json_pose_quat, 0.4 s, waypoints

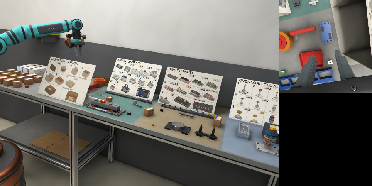R 672 -338 297, 0 -14 -99, -100 -4 1, 38. Base. Camera -656 -1514 601, 86 40 -32, 45 -89 9
{"arm": {"position": [0.672, -0.338, 0.297], "rotation": [0.053, 0.721, -0.689, 0.049], "gripper": 0.038}, "base": [0.000, 0.000, 0.000]}

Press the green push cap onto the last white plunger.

{"arm": {"position": [0.790, -0.246, 0.235], "rotation": [0.076, 0.710, -0.696, 0.073]}}
